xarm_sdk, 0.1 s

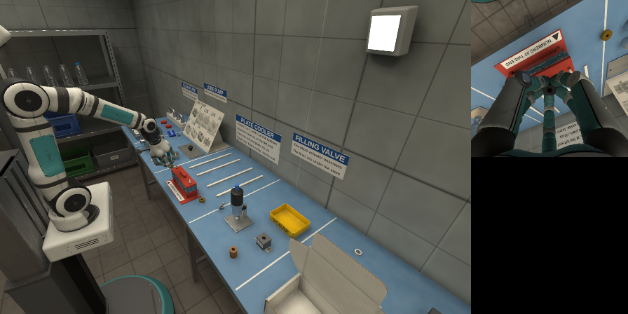R 446 206 171, 26 15 -95, 90 31 30, 14, tips 0 -14 145, 14 -5 145, 9 13 146, -10 12 145, -15 -5 145. Base. Camera 323 -829 786, 38 77 -51, 90 -44 0
arm.set_servo_cartesian([446.3, 206.1, 170.6, 162.8, -3.3, 109.8])
arm.set_gripper_position(77)
arm.move_thumb(0.0, -14.1, 145.3)
arm.move_index(14.3, -4.8, 145.2)
arm.move_middle(8.8, 12.5, 145.8)
arm.move_ring(-10.0, 12.4, 145.4)
arm.move_little(-14.9, -4.8, 145.0)
base.move(0.0, 0.0, 0.0)

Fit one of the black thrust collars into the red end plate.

arm.set_servo_cartesian([474.6, 151.8, 167.6, 171.4, -1.1, 104.0])
arm.set_gripper_position(0)
arm.move_thumb(0.0, 6.9, 131.3)
arm.move_index(-13.6, 5.3, 124.2)
arm.move_middle(-10.1, -12.5, 122.8)
arm.move_ring(10.0, -10.6, 123.4)
arm.move_little(15.0, 1.3, 123.0)
base.move(0.2, 0.0, 0.0)
